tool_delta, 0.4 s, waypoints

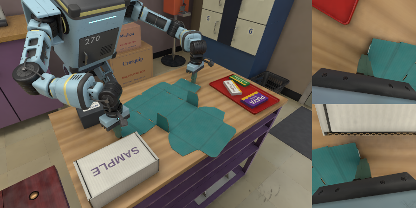R -160 600 542, 0 100 -1, -68 -1 -74, 0. L 222 600 961, 1 100 0, -67 1 -74, 0. Base. Camera 624, 0 63 78, 100 0 0

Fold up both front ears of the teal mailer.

R500477464501500500500 L499523465499500500500
